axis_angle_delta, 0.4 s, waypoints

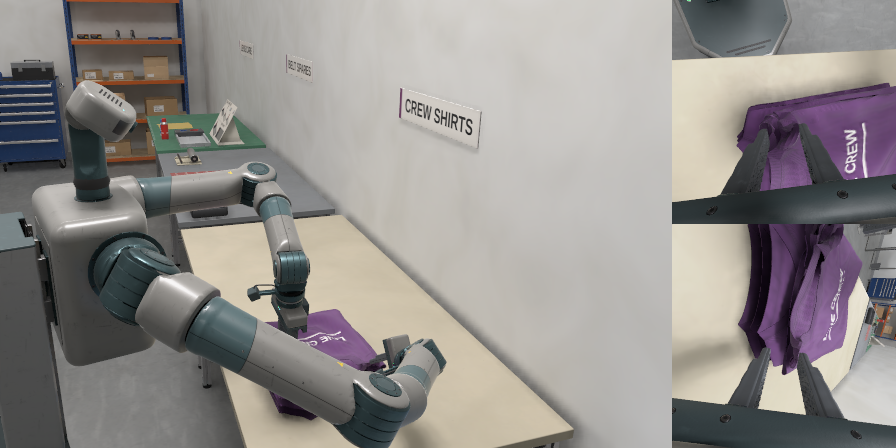R 647 -134 900, 12 80 -59, 8 58 81, 39. L 453 -18 940, 3 18 -98, 14 97 19, 43. Base. Camera -146 -1222 1750, 49 81 -33, 86 -52 1

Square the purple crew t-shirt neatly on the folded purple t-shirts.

right position: -1.1 1.6 -0.3; rotation: -1.00 0.06 0.00 2.6
left position: 0.7 0.5 -0.7; rotation: -0.98 0.17 -0.02 3.7; gripper: 3.2
base: 0.0 0.0 0.0
